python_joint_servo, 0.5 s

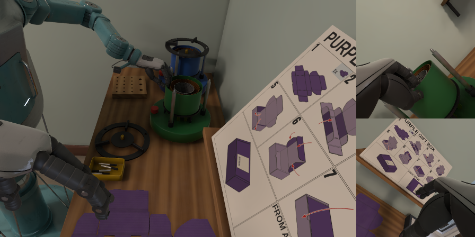R joints 105 77 -64 107 -105 74 -151, 523 -408 445, 29 0 -96, 96 0 29, 96, tips 15 -12 123, 21 106 124, 4 106 125. L joints 56 66 -67 122 5 -55 76, 555 281 188, 49 1 -87, -87 3 -49, 0, tips 16 -44 121, 23 -56 125, 7 -55 124. Torso joints 307. Base. Camera 654 -555 710, -3 78 -63, 99 12 10
right.servo_j([1.828, 1.346, -1.115, 1.859, -1.832, 1.293, -2.632])
right.gripper.move(0.096)
right.move_thumb(0.015, -0.012, 0.123)
right.move_index(0.021, 0.106, 0.124)
right.move_middle(0.004, 0.106, 0.125)
left.servo_j([0.985, 1.150, -1.168, 2.132, 0.092, -0.954, 1.325])
left.gripper.move(0.000)
left.move_thumb(0.016, -0.044, 0.121)
left.move_index(0.023, -0.056, 0.125)
left.move_middle(0.007, -0.055, 0.124)
torso.move(0.307)
base.move(0.000, 0.000, 0.000)

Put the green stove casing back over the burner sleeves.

left.servo_j([0.982, 1.151, -1.168, 2.133, 0.086, -0.954, 1.328])
left.gripper.move(0.014)
left.move_thumb(0.015, -0.025, 0.119)
left.move_index(0.023, -0.055, 0.125)
left.move_middle(0.007, -0.054, 0.124)
